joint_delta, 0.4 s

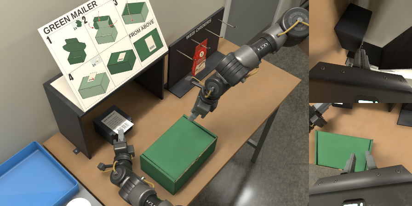R joints 110 0 -113 86 -61 3 -22, 602 10 192, 33 11 -94, 33 -94 0, 30. L joints 56 22 -66 38 -5 32 -30, 809 189 80, 71 -69 -10, 14 -1 99, 0. Torso joints 704. Base. Camera 213 707 1190, 41 -50 -76, -77 -63 0

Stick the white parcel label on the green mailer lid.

R500500501502499499502500 L512568515647469411527501 B500500500
